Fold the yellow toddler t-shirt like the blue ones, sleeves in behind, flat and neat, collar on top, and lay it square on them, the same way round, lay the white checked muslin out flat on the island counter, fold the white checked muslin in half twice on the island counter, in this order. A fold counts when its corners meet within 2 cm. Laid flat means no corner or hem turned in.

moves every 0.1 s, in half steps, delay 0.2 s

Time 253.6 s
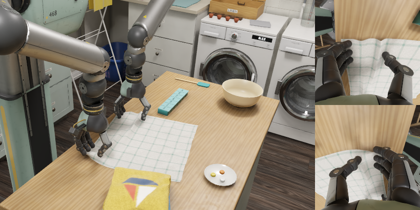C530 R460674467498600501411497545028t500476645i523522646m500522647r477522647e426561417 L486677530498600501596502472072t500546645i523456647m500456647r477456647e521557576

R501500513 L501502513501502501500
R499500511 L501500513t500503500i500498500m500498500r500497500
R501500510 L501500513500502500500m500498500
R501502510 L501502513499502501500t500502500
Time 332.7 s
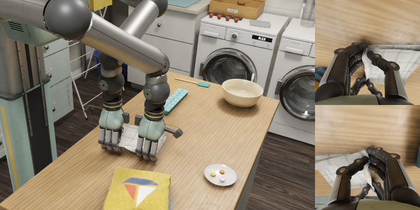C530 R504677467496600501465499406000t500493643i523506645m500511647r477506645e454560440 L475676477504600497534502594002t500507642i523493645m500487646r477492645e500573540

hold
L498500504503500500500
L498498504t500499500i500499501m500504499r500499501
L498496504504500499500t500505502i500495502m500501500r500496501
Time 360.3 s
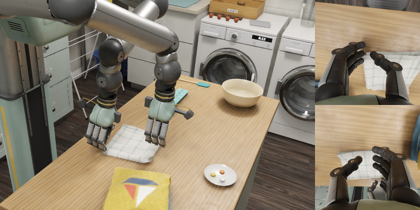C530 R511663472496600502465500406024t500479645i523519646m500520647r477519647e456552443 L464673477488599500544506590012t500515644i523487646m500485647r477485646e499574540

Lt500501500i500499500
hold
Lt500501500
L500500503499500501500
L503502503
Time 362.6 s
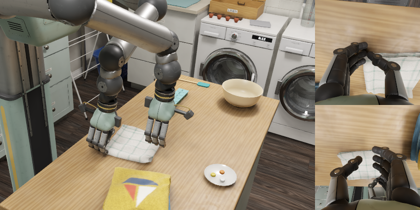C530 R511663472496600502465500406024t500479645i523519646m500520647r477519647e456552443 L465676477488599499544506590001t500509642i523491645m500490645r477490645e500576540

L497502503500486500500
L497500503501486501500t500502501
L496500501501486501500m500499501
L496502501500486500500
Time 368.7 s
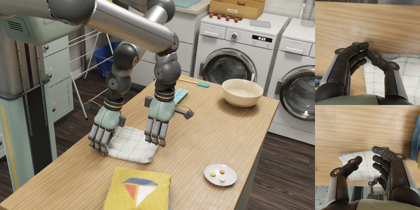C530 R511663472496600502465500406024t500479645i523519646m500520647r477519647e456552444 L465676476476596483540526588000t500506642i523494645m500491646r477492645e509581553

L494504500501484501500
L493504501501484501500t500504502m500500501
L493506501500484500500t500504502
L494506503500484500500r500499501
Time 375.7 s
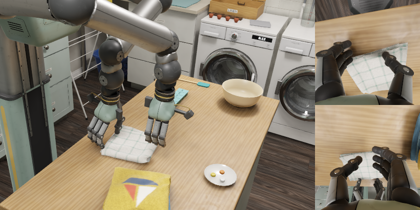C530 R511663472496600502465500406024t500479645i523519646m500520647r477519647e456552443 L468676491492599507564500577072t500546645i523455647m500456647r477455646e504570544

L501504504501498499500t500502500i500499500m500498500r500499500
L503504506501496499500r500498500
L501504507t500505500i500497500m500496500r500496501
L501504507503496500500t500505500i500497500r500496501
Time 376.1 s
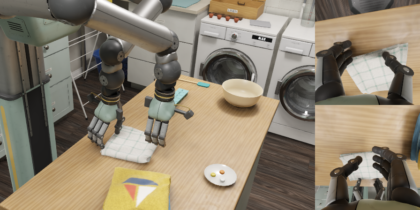C530 R511663472496600502465500406024t500479645i523519646m500520647r477519647e456552444 L468676491492599506563500578074t500546645i523455647m500455647r477454646e504570544

Lt500505500
Lt500504500r500497501
hold
hold
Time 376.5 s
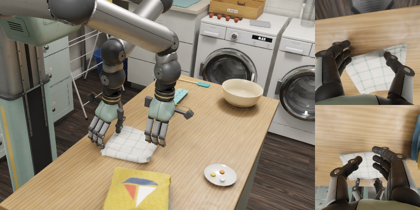C530 R511663472496600502465500406024t500479645i523519646m500520647r477519647e456552443 L468676491492599506562500579081t500551645i523452647m500452647r477452646e504570545

hold
L498504504501496499500t500503500i500498500m500498500r500496501
L498504507501494499500
L498504507503494500500t500504499i500496500m500497500r500494500
L498504507503494500500
Lt500503499r500495500
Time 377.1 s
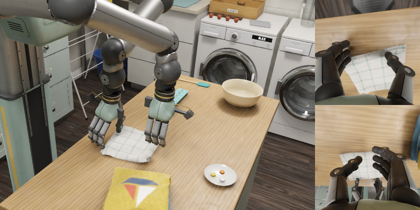C530 R511663472496600502465500406024t500479645i523519646m500520647r477519647e456552443 L468676492492599505559501580085t500553645i523451647m500451647r477450647e505571546

hold
Lt500501500
Lt500499501
Lt500498501r500497500
L498502504499500501500
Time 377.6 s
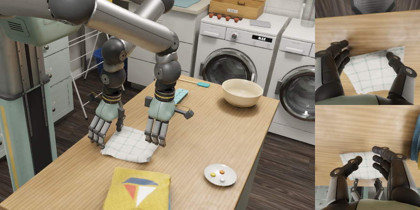C530 R511663472496600502465500406024t500479645i523519646m500520647r477519647e456552443 L468676492491599505558501582089t500555644i523448647m500449647r477447647e506571546

L498500504494500505500t500498500r500498500
L500496503491500508500
L500492503490500507500t500498500r500502500
L497488503496500501500
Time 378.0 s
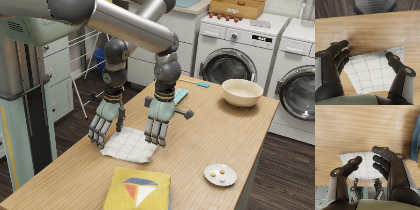C530 R511663471496600502465500406024t500479645i523519646m500520647r477519647e456552443 L468675492488599502557506582088t500555645i523448647m500449647r477445647e508571550

L497484503503500497500r500503500
L497484500507500496500
L497484500509500495500t500501500i500499500m500498500r500500499
L499490501504500496500r500499500
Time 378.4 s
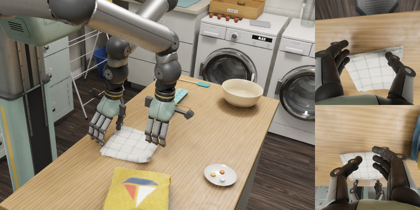C530 R511663472496600502465500406024t500479645i523519646m500520647r477519647e455552443 L468672493489599502558504582086t500553645i523448647m500449647r477448647e508569549

L503494506502498496500t500502500i500498500m500498500r500498500
L507496513t500502500
L508498517m500499500e507492507
L513498520499498499500t500502500i500498500m500498500r500499500
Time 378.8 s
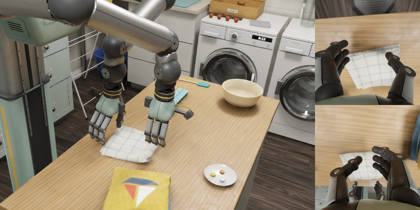C530 R511663471496600502465500406024t500479645i523519646m500520647r477519647e455552443 L469671493492600505557501582089t500554645i523447647m500447647r477447646e507568548

L515498522i500499500
L514498528501498499500t500503500i500498500m500498500r500498500
L520498531500498497500t500502500
L521498535499498499500t500503500i500497500m500498500r500497500
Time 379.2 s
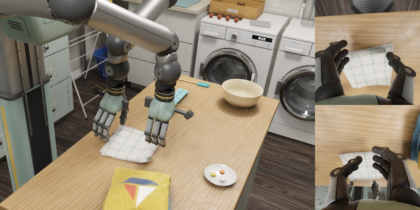C530 R511663472495600502465500406024t500479645i523519646m500520647r477519647e456552444 L472671498492600505556500583093t500556645i523446647m500445647r477446647e510567552

L524498538t500501500i500499500m500499500r500499500
L527498541500498497500t500503500i500498500m500497500r500498500
L525498539t500502500r500498500
L514498525
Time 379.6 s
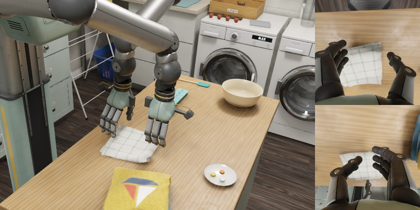C530 R511663472496600502465500406024t500479645i523519646m500520647r477519647e456552443 L478671506494600504554500584097t500558645i523444647m500444647r477444647e515566560

hold
hold
hold
hold
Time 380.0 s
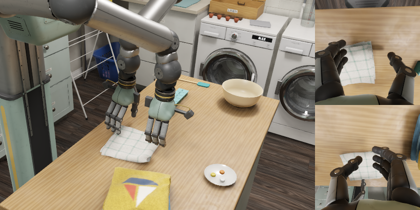C530 R511663472496600502465500406024t500479645i523519646m500520647r477519647e456552444 L480671509494600504554500584100t500559645i523443647m500442647r477442647e516565563

L493498487500498500500t500497500m500501500r500502500
L484498471500496500500t500496500i500504500m500504500r500505500
L480500464499496501500t500495500
L480500467m500504500r500505500e484500471
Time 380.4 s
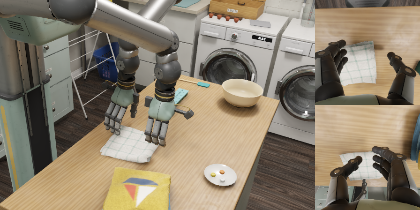C530 R511663472495600502465500406024t500479645i523519646m500520647r477519647e456552444 L479671505494600504553500585096t500557645i523443647m500443647r477444647e515566560

L482498468499498501500i500504500m500504500r500505500
L483498470499496501500t500497500m500504500r500505500
L483500472499496501500i500504500m500505500r500505500
L483500472t500496500i500505500m500505500r500505500
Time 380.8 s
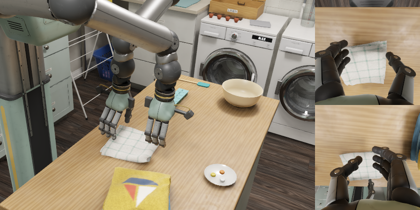C530 R511663472496600502465500406024t500479645i523519646m500520647r477519647e456552443 L475671498493600503551501586088t500554645i523448647m500448647r477450647e511567554

L486500472500496500500t500493500m500505500r500505500
L486498472499496501500t500490500i500505500m500505500r500505500
L486498475t500491500i500504500m500505500r500505500
L485500478499498501500t500492500i500505500m500505500r500505500
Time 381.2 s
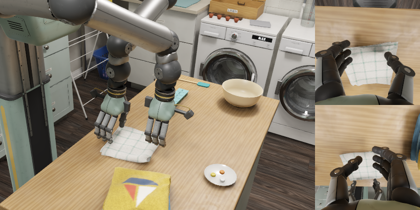C530 R511663472496600502465500406024t500479645i523519646m500520647r477519647e456552444 L472671491492600503549502587076t500548645i523453647m500454647r477456647e508568549

L487500480499496501500t500493500i500505500m500505500r500505500
L488500478499496501500t500496500i500506500m500505500r500505500
L488500481t500496500m500505500r500505500
L489500483499498501500t500495500i500506500m500505500r500505500
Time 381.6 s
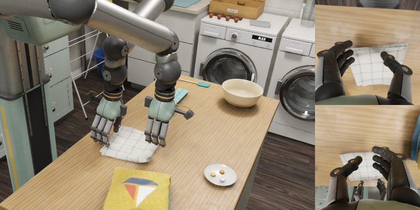C530 R511663472496600502465500406024t500479645i523519646m500520647r477519647e456552444 L469671486491600502547503588063t500540645i523459647m500460647r477462647e505569545

L491500484499496501500t500495500i500505500m500505500r500505500
L491500487t500495500i500506500m500505500r500505500
L492500488499498501500t500495500i500505500m500505500r500505500
L493500490499496501500t500495500i500506500m500506500r500505500
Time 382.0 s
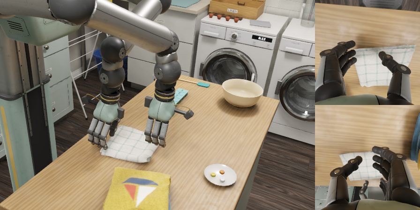C530 R511663472496600502465500406024t500479645i523519646m500520647r477519647e456552444 L467672482490599501545503589052t500535645i523465647m500465647r477467647e502570542

L495500491t500495500i500506500m500505500r500505500
L495500494497496500500t500495500i500506500m500505500r500505500
L494500497t500494500i500506500m500505500r500505500
L494500497499498501500t500494500i500506500m500505500r500505500
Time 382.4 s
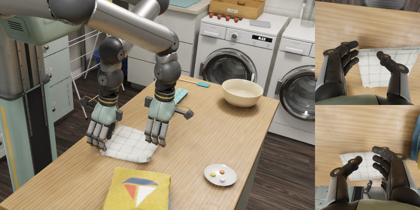C530 R511663471496600502465500406024t500479645i523519646m500520647r477519647e456552444 L466672479489599500543505590041t500530645i523472647m500471647r477473647e501571541

L496500498499496501500t500494500i500506500m500505500r500505500
L497502500t500494500i500506500m500505500r500505500
Lt500495500m500505500r500504500
L500502503t500497499i500502499m500502499r500501499
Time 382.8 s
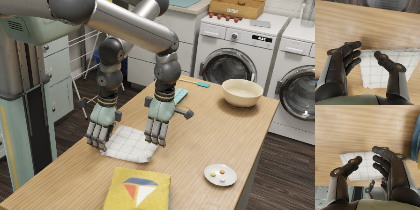C530 R511663472496600502465500406024t500479645i523519646m500520647r477519647e456552443 L465673478488599499541506591028t500523645i523479647m500477647r477479647e501572541

L500504503t500494498i500504499m500503499r500503499
L500508503t500499500i500501500m500501500r500500501
L500508503t500497499i500502500m500502500r500501500
L500508503t500494498i500503499m500503499r500503499
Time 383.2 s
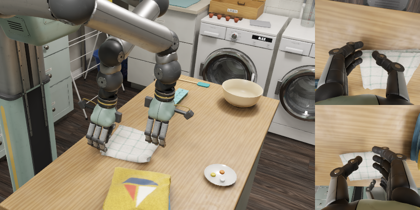C530 R511663472496600502465500406024t500479645i523519646m500520647r477519647e456552443 L465674478488599499541506591020t500519644i523483646m500481646r477482646e501573541

L497510503t500501501i500499500m500501500r500501500
L497510503
Lr500499501
Lt500504502r500498501
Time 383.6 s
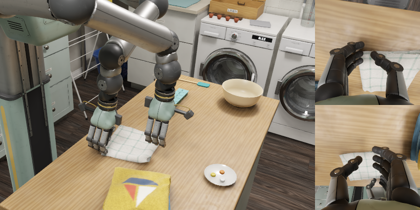C530 R511663472496600502465500406024t500479645i523519646m500520647r477519647e456552443 L465676478489599499541506591017t500517644i523483646m500482646r477483646e500574541

Lt500505501
L498504504501500501500r500497501
Lt500506501
Lt500506502
Lr500496501
